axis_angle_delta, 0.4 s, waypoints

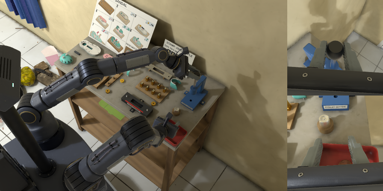R 564 -202 68, 79 23 -57, 28 -96 0, 46. L 744 -158 241, 58 -58 -57, -71 -71 0, 29. Base. Camera -33 -665 1354, 38 43 -82, 76 -65 0

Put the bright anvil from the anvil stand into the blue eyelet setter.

right position: 4.3 3.7 0.2; rotation: -0.14 -0.14 0.98 1.7; gripper: 5.1
left position: 0.1 0.1 0.0; rotation: -0.93 -0.34 -0.14 0.1; gripper: 0.0
base: 0.0 0.0 0.0
